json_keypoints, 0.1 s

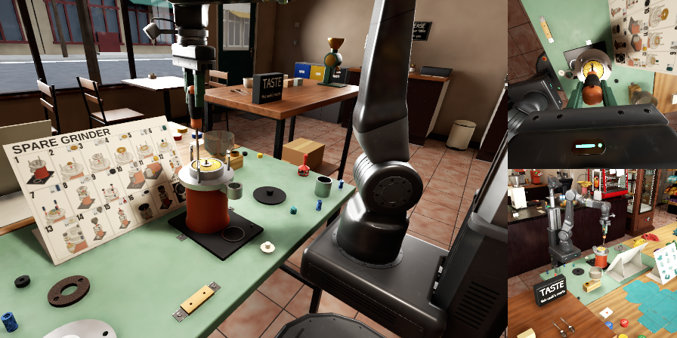R 477 181 372, 0 0 -100, 99 -15 0, 31. Base. Camera -53 606 515, 56 -71 -43, -77 -64 5
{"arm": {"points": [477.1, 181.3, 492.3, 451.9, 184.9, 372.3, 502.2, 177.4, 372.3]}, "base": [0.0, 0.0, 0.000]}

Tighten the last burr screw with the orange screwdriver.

{"arm": {"points": [475.7, 182.4, 492.7, 456.0, 175.2, 372.8, 495.2, 189.1, 372.7]}, "base": [-0.2, -0.1, 0.000]}
